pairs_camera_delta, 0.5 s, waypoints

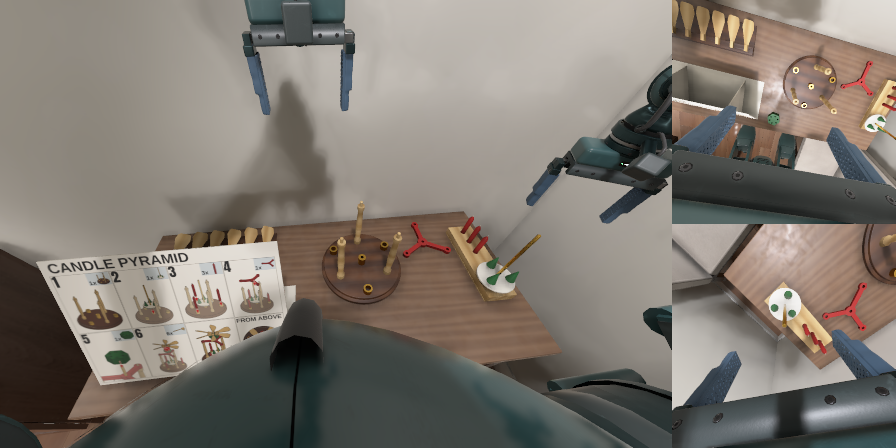R 445 -33 427, 1 67 74, -92 -29 28, 110. L -47 -187 345, 0 67 74, 99 -9 8, 110. Base. Head -7 48. Camera 604, 0 -67 -74

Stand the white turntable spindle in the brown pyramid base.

R: position x=+0 y=+9 z=+10 grip=-32 | L: position x=-70 y=+21 z=+16
